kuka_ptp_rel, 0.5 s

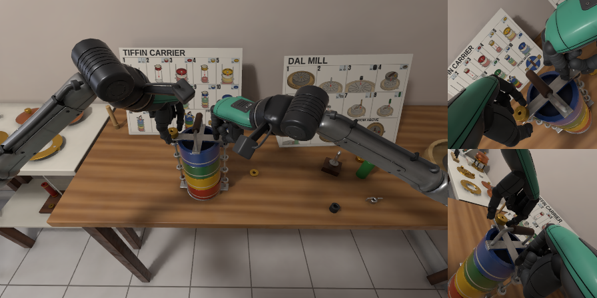R joints 53 42 -56 121 44 -54 25, 472 12 212, 25 26 -93, 66 66 36, 0, tips 21 44 80, 17 51 125, 6 44 74, -10 40 66, -22 38 60. L joints 50 41 -40 122 43 -91 39, 475 114 221, 1 -1 -100, -97 26 -1, 17, tips 12 -26 124, 18 -71 125, 7 -45 70, -9 -41 63, -21 -39 57. Torso joints 306. Base. Head 0 42. Camera 109 0 543, 70 0 -72, 0 -100 0

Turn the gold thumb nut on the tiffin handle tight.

R: PTP_REL {A1 0.00, A2 -0.04, A3 -0.01, A4 0.14, A5 -0.14, A6 -0.13, A7 0.13}
L: PTP_REL {A1 -0.08, A2 0.14, A3 0.10, A4 0.20, A5 0.06, A6 0.01, A7 0.05}
L: GRIP(0.0)
L: SET_thumb({thumb_x -2.2, thumb_y -14.8, thumb_z -2.8})
L: SET_index({index_x 1.4, index_y 14.3, index_z -1.9})
